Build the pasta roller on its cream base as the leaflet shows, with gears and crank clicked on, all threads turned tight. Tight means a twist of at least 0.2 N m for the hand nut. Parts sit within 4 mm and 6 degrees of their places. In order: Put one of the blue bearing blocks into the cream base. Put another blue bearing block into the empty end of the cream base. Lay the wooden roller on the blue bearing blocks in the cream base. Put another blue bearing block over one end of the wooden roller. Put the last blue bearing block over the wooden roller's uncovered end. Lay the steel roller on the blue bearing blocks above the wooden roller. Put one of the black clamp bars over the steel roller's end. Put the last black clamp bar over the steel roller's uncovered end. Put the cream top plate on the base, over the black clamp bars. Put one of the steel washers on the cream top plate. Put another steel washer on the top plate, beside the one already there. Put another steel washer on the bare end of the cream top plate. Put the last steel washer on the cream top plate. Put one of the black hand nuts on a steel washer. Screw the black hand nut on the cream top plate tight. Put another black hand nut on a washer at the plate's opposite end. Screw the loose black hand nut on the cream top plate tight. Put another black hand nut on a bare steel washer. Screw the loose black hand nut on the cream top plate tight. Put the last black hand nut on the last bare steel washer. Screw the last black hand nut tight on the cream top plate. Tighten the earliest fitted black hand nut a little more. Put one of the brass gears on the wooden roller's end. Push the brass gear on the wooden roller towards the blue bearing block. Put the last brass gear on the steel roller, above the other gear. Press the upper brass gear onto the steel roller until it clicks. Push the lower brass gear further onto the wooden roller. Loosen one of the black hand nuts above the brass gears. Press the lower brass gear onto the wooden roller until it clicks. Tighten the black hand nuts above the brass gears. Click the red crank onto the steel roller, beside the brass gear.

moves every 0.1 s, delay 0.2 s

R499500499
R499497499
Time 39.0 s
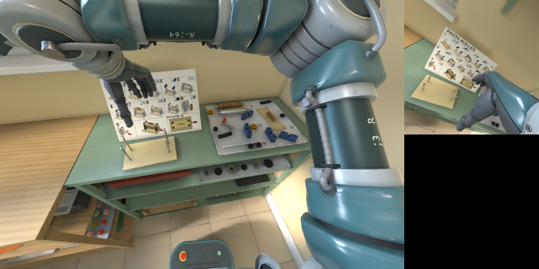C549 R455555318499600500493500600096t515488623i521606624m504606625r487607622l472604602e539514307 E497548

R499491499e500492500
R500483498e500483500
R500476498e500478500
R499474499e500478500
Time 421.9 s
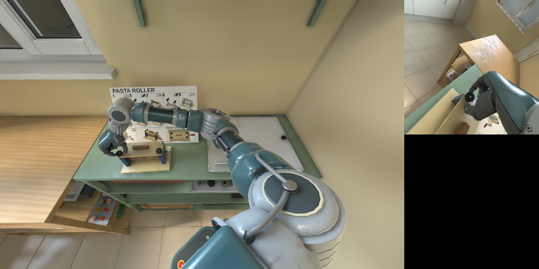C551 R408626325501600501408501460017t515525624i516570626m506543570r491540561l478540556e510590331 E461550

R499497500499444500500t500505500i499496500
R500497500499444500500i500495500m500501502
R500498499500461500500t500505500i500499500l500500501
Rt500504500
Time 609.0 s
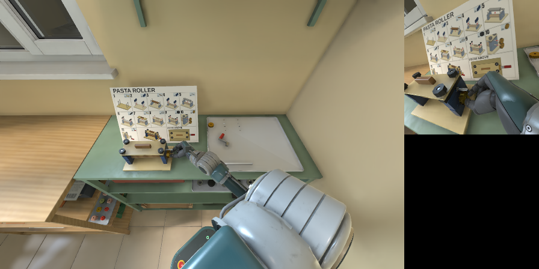C551 R464645337417556500500500600001t517536624i516560627m506544574r490540566l479539560e565634259 E461550

Ri500497498
Ri500498499
hold
hold
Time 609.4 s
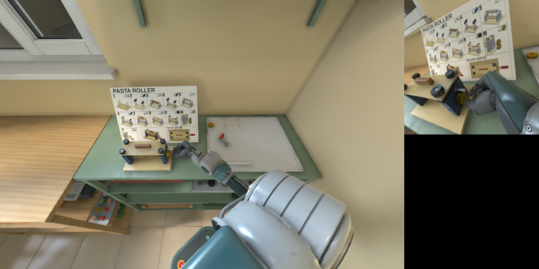C551 R465645337417555500500500600000t516536624i516558625m506544574r490540566l479539560e567633259 E461550

R498500499
R496499499
R494499499
R494500499
R494500499
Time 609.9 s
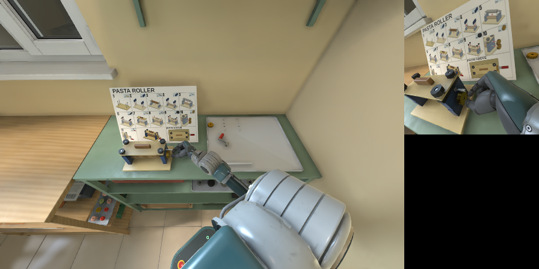C551 R464645337417555500500500600000t515536624i516558625m506544574r490540566l479539560e566633259 E461550

R495499499
R495499499
R500500499
hold
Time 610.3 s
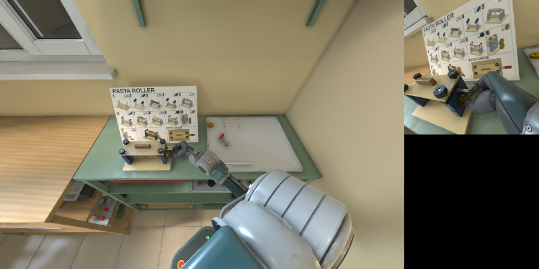C551 R462645337417556500500500600000t515536624i516558625m506544574r490540566l479539560e564634259 E461550

hold
hold
hold
hold
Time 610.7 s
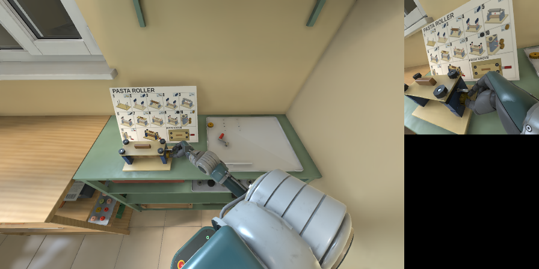C551 R463645337417555500500500600000t515536624i516558625m506544574r490540566l479539560e564634259 E461550

R489503499
R479506499
R473507498
R470508497
R472508496t503501500i499505502
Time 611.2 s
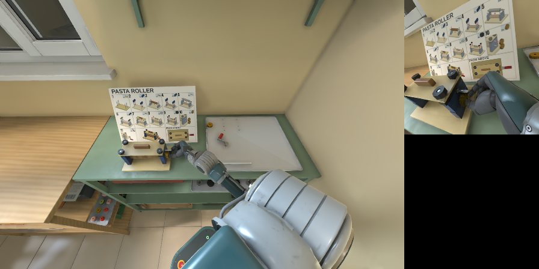C551 R460645338417556501501500600000t513535624i516555624m506544574r490540566l479539560e560635259 E461550

R481507496t504500500
R506501497t504500500i499505502
R525495497t503498501i499504502
R523494499t501499501i500501501
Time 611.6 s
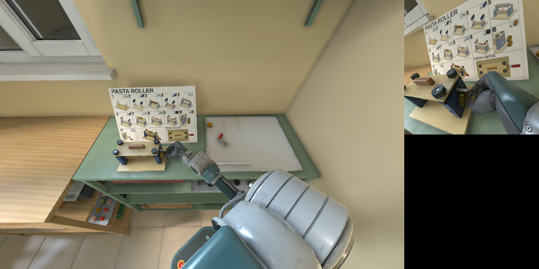C551 R455646337417556500500500600000t514538624i516557625m506544574r490540566l479539560e555637259 E461550

R511497499t498499500i500498499
Rt498500500
hold
R499499500
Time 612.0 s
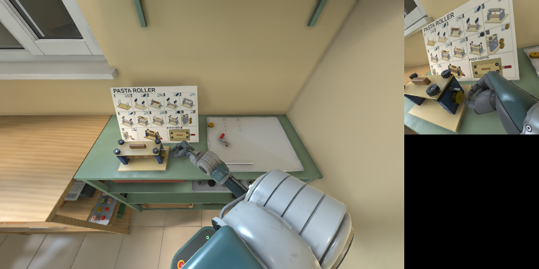C551 R463645337417555500500500600001t517536625i516559626m506544574r490540566l479539560e565634259 E461550

R498498500
R496498499
R494498498
R494498499
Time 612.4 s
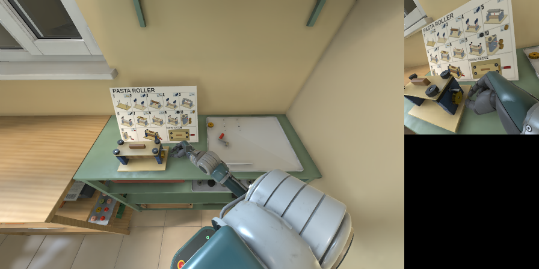C551 R463644337417555500500500600000t515536625i516557625m506544574r490540566l479539560e565634259 E461550

R494498499
R494498499
R494498499
R495498499
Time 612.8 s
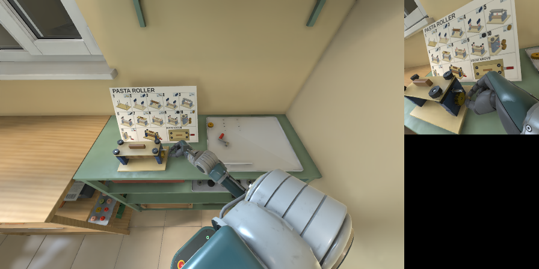C551 R461644337417555500500500600000t515536625i516557625m506544574r490540566l479539560e562635259 E461550

R496499499
R496500499
R495500499
R495500499
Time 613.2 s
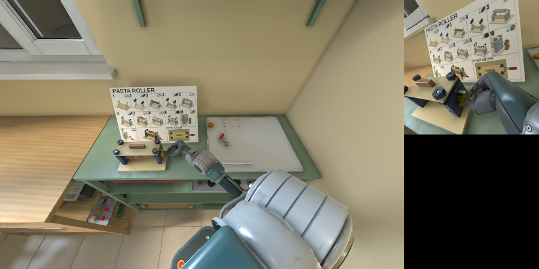C551 R459643337417555500500500600000t515536625i516557625m506544574r490540566l479539560e560636260 E461550

R496500499
hold
R499499499
hold
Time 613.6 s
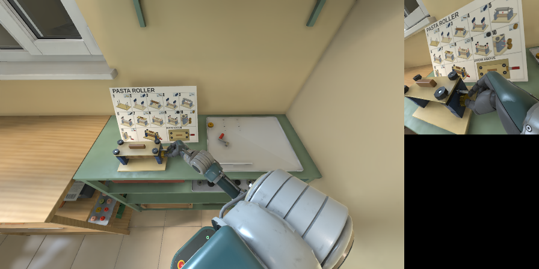C551 R457643337417555500500500600000t515536625i516557625m506544574r490540566l479539560e558637260 E461550

hold
hold
hold
R499499498
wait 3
R499500499
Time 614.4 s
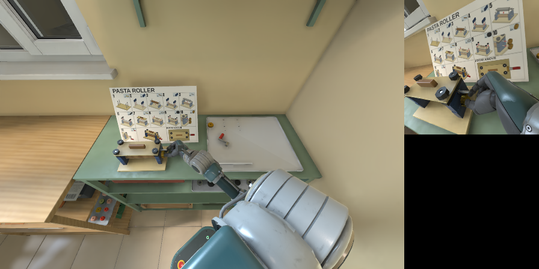C551 R456643337417555500500500600000t515536625i516557625m506544574r490540566l479539560e558637260 E461550

R499501498
R498501497
R496500497
R495500498
R500500499
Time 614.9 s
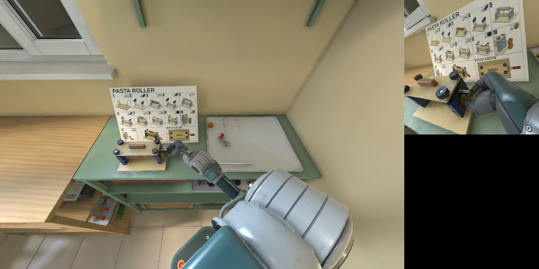C551 R456643336417555500500500600000t515536625i516558625m506544574r490540566l479539560e558637259 E461550

hold
hold
hold
hold
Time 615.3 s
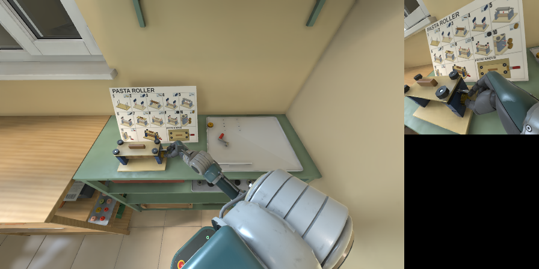C551 R456644336417556500500500600000t515536625i516558625m506544574r490540566l479539560e557637259 E461550

hold
R493503498
R488507498
R485509497
R482510497i500502501
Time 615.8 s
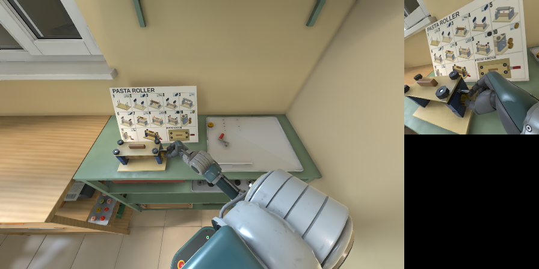C551 R456644337417556500500500600000t515535625i516557625m506544574r490540566l479539560e557637259 E461550

R483510497t500503499
Rt500504499i499504502
Rt500505498i499505502
Rt501507498i499506502
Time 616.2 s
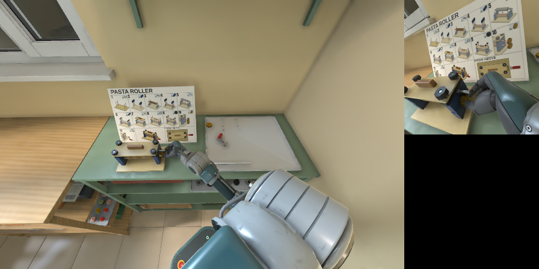C551 R453644337416555502501499600002t515532625i516555624m506544574r490540566l479539560e552638259 E461550

Ri499507502
R490505496t501508498i499508502
R500499496t501509498i499508503
R503497497
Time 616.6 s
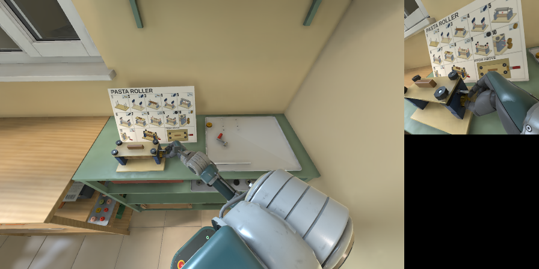C551 R453644338417555502502499600002t514532625i516555624m506544574r490540566l479539560e551638259 E461550

R501498498t501506499i499505502
Rt501503500
Rt501500500i500502500
Rt500499500i500501500
